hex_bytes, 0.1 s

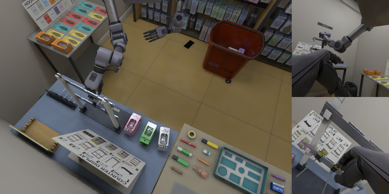R -272 838 471, -12 98 -19, -44 -22 -87, 19, tips 15 30 124, 22 64 125, 5 64 125, -11 40 66, -27 38 59. L 13 930 1055, -88 46 14, 39 50 78, 96, tips 15 12 123, 26 -105 124, 5 -106 125, -16 -106 122, -40 -102 103. Base. Camera 1072, -1 88 48, 100 1 0

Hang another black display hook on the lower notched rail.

7697A280F7FD7AE7F7E788017EA80B7FF80E80C80080D80B800800800800800800800800800800800800000800800800800800800800800800800800800800800800800800800
